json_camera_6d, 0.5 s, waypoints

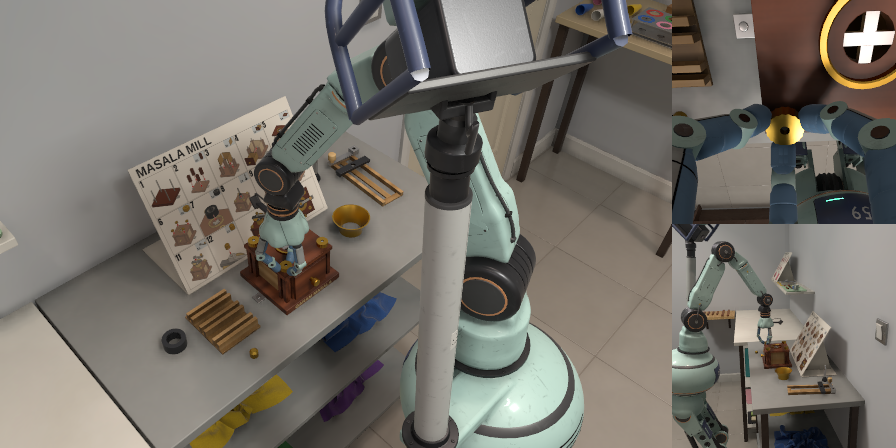R -102 84 1265, -2 73 69, 98 -14 17, 19, tips 0 -18 146, 16 11 146, -14 7 146. Base. Camera 1049, 2 -73 -68
{"arm": {"position": [-0.102, 0.084, 1.265], "rotation": [-0.217, -0.675, 0.706, 0.976, -0.137, 0.169], "gripper": 0.019, "thumb": [0.000, -0.018, 0.146], "index": [0.016, 0.011, 0.146], "middle": [-0.014, 0.007, 0.146]}, "base": [0.000, 0.000, 0.000]}

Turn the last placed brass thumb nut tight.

{"arm": {"position": [-0.102, 0.084, 1.265], "rotation": [0.026, -0.688, 0.725, 1.000, 0.029, -0.008], "gripper": 0.029, "thumb": [0.000, -0.024, 0.146], "index": [0.021, 0.013, 0.147], "middle": [-0.019, 0.010, 0.147]}, "base": [0.000, 0.000, 0.000]}
